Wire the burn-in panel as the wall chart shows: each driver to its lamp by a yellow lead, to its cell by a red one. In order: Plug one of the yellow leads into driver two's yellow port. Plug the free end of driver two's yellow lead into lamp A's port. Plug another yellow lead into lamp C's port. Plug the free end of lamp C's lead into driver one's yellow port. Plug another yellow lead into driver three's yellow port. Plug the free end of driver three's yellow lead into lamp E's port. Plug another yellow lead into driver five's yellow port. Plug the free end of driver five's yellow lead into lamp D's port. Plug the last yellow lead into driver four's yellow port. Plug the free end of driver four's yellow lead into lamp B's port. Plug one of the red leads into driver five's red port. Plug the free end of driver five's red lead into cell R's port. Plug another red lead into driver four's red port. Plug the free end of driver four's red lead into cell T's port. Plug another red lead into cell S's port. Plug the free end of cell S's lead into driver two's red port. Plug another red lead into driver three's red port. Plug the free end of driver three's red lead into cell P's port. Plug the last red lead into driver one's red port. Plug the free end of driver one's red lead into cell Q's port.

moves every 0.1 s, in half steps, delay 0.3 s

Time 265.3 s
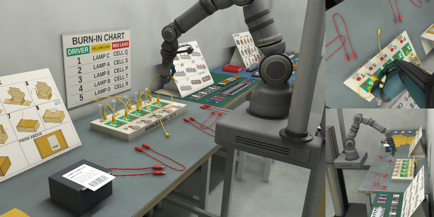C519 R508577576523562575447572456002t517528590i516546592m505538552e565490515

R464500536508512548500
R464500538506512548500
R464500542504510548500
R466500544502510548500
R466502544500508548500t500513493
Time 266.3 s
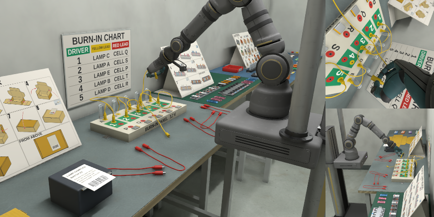C519 R491577591495561579405522476002t517528590i516546592m505538552e565492523

R485594523492500548500e474580591
R493592514492500544500e480586585
R498580508494500536500
R500564504495498526500
R500544502
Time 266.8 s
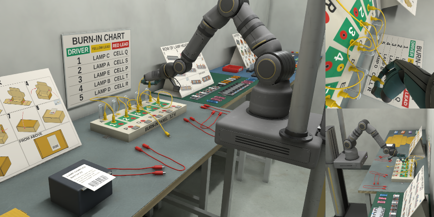C519 R484591598476559577403486480002t515528590i516546592m505538552e560503540

R502528500
R502516500500500502500
hold
hold
hold
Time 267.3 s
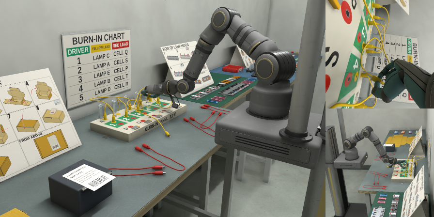C519 R484604599465556575407468480002t515528590i516546592m505538552e558516550

R500502500502500494500
R498504500502500490500
R498506502503500482500
R498508502505500476500
R498508502507500472500
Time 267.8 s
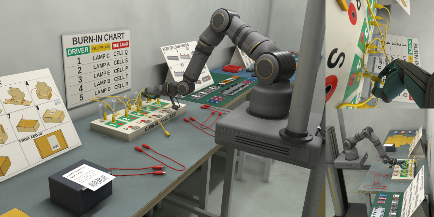C519 R484605598465556575407469480002t515528590i516546592m505538552e557517550

R498508500507500474500
R498506500505500478500
R500504500501500484500
R500502500
hold
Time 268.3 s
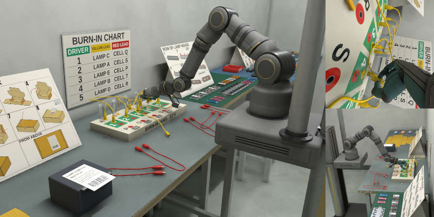C519 R484607599475558578403487479002t515528590i516546592m505538552e555515547

hold
R500502502502500500500
hold
R500504504
R500506502
R500508502
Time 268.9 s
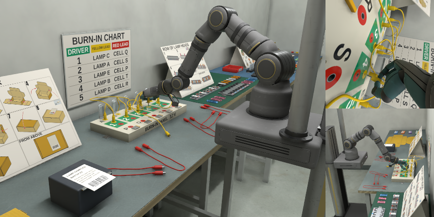C519 R484608599478559578403492479002t515528590i516546592m505538552e554514545

R500508500
R500508500
R502508500
R502512498
R504512494
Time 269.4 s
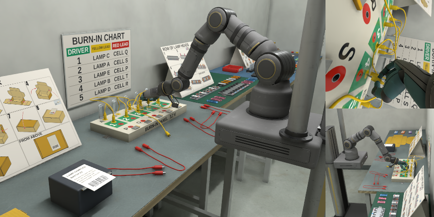C519 R484609599478558578403492479002t515528590i516546592m505538552e553515546

R504514492
R504514490
R504514494
R504514496
hold
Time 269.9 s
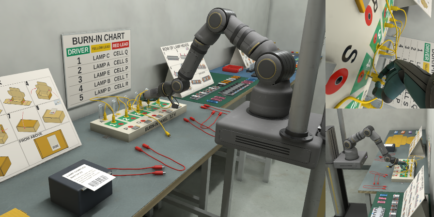C519 R484610599478558579403492479002t513528590i516547592m505538552e553516546

hold
hold
R502508500t504516492i503484490
R502508500t505519489i504481486
R502510500t505520488i504481485
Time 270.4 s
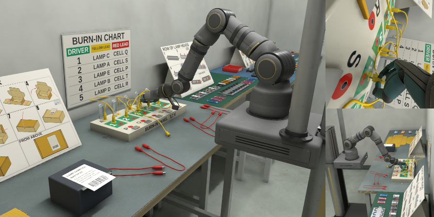C519 R484611598478558578403492479002t513528590i516547592m505538552e552516546

R502512500
R502514500
R502516500
hold
hold
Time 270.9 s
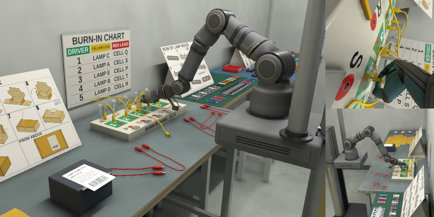C519 R484611598478558579403492479002t513529590i516547592m505538552e552516546

hold
hold
hold
R502514502
R504516502
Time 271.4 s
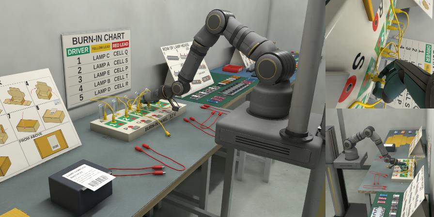C519 R484612597478558579403492479001t513529590i516547592m505538552e552517546

R504518502
R504522502
R502522502
R502522502
hold
hold
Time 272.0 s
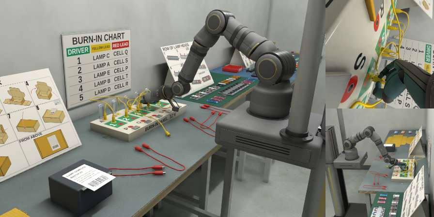C519 R484613597478558579403492479001t513529590i516547592m505538552e552517546

R502510502
R502504502
R502498502
R502494502
hold
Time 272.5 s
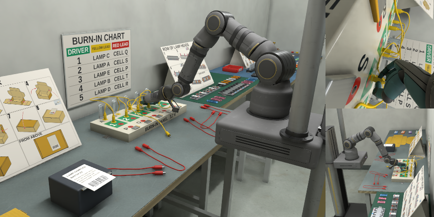C519 R484613597478558579403492479001t513529590i516547592m505538552e551518546

hold
hold
Rt502516491i503485490
Rt501506497i501494497
Rt500499500i500501500
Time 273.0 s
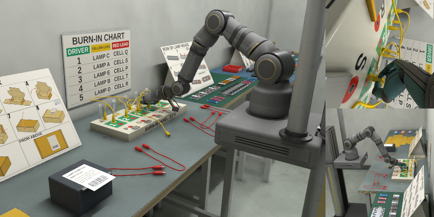C519 R484613597478558578403492479002t514528591i516547592m505538552e552517546

Rt500498500
R500498502t500498500i500502500
Rt500497500i500502500
Rt500494500i499507499m500500502
Rt500494500i499509499m500499505
Rt500497500i499506499
Rt500501500m500500505
Rt500501500m500500505
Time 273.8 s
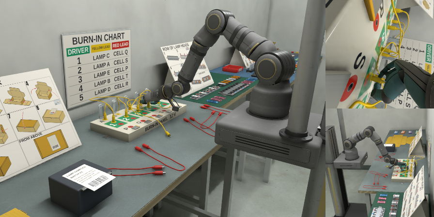C519 R484612598478558578403492479010t514523591i515553592m505538553e552517546

R504496494
R505492484m500499503
R510480467
R512468453m500500501
R514446449
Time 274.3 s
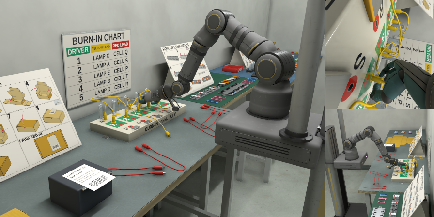C519 R484612597478558578403492479013t514522591i514557591m505537561e552517546

R512426451
R512410459496500498500
R508402466488498497500
R503414472476496493500
R497432474465492490500
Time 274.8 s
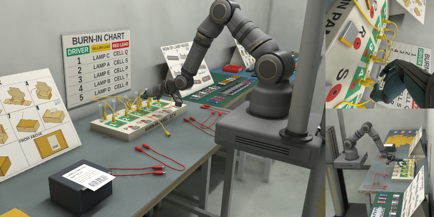C519 R487602587478558578403492479012t514522591i514557591m505537562e555508540

R487458475457492486500
R479478477455490484500
R471492479455492484500
R467496484455492484500
R467494484455492484500
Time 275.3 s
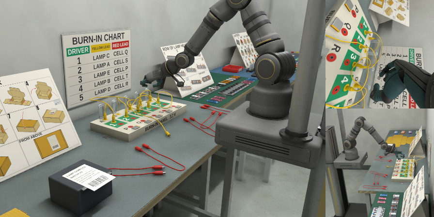C519 R486588580479575563403494476012t514522591i514557591m505537562e566495533

R473492483453490486500e545572600
R483492475453490486500e532568579
R494496462453488484500
R510498449453488482500
R525500441455488482500
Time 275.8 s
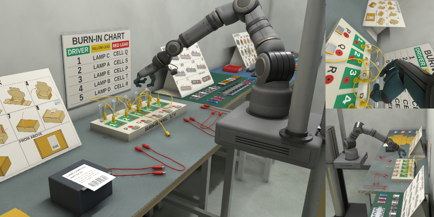C519 R480587575487593534404497472012t514522591i514557591m505537562e576503550

R543502432455490482500
R554510421455490480500
R566528415455488480500
R570546412455488478500
R570570418455488478500
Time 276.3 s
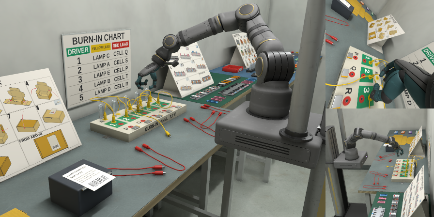C519 R485587562498600501406498465012t514522591i514557591m505537562e580513559

R565588429455490478500
R551596445457490478500
R536592460461490480500
R521580479469490483500
R510566492477494487500
